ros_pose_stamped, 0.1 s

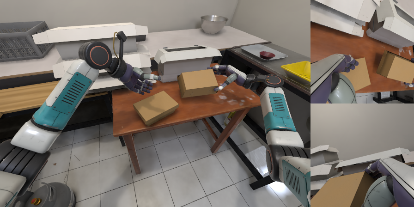R 581 -448 127, 32 85 -42, 91 -15 40, 93, tips 15 -14 120, 21 101 120, 4 100 123, -12 110 117, -28 94 102. L 548 -145 187, -39 -85 -34, -68 2 73, 93, tips 15 23 116, 21 -117 111, 4 -119 115, -12 -119 111, -29 -114 89. Camera 169 -25 474, 67 -22 -71, -30 -95 0
right_pose: {position: {x: 0.5813, y: -0.4478, z: 0.1274}, orientation: {x: -0.568, y: -0.622, z: -0.501, w: 0.199}}
right_gripper: {position: 0.0931}
right_thumb: {thumb_x: 0.0154, thumb_y: -0.0136, thumb_z: 0.1204}
right_index: {index_x: 0.0213, index_y: 0.1008, index_z: 0.1199}
right_middle: {middle_x: 0.0039, middle_y: 0.0996, middle_z: 0.1229}
right_ring: {ring_x: -0.0121, ring_y: 0.1098, ring_z: 0.1170}
right_little: {little_x: -0.0279, little_y: 0.0942, little_z: 0.1017}
left_pose: {position: {x: 0.5480, y: -0.1451, z: 0.1874}, orientation: {x: 0.695, y: -0.433, z: 0.071, w: 0.569}}
left_gripper: {position: 0.0931}
left_thumb: {thumb_x: 0.0151, thumb_y: 0.0234, thumb_z: 0.1155}
left_index: {index_x: 0.0210, index_y: -0.1168, index_z: 0.1106}
left_middle: {middle_x: 0.0040, middle_y: -0.1186, middle_z: 0.1149}
left_ring: {ring_x: -0.0124, ring_y: -0.1190, ring_z: 0.1110}
left_little: {little_x: -0.0288, little_y: -0.1136, little_z: 0.0890}

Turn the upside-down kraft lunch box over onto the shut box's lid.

right_pose: {position: {x: 0.5707, y: -0.4360, z: 0.1359}, orientation: {x: -0.536, y: -0.646, z: -0.526, w: 0.141}}
right_gripper: {position: 0.0836}
right_thumb: {thumb_x: 0.0114, thumb_y: -0.0035, thumb_z: 0.1205}
right_index: {index_x: 0.0210, index_y: 0.0933, index_z: 0.1219}
right_middle: {middle_x: 0.0045, middle_y: 0.0879, middle_z: 0.1236}
right_ring: {ring_x: -0.0121, ring_y: 0.1039, ring_z: 0.1190}
left_pose: {position: {x: 0.5494, y: -0.1448, z: 0.1876}, orientation: {x: 0.688, y: -0.418, z: 0.062, w: 0.590}}
left_thumb: {thumb_x: 0.0153, thumb_y: 0.0236, thumb_z: 0.1161}
left_index: {index_x: 0.0209, index_y: -0.1171, index_z: 0.1112}
left_middle: {middle_x: 0.0040, middle_y: -0.1188, middle_z: 0.1148}
left_ring: {ring_x: -0.0125, ring_y: -0.1190, ring_z: 0.1111}
left_little: {little_x: -0.0288, little_y: -0.1135, little_z: 0.0891}
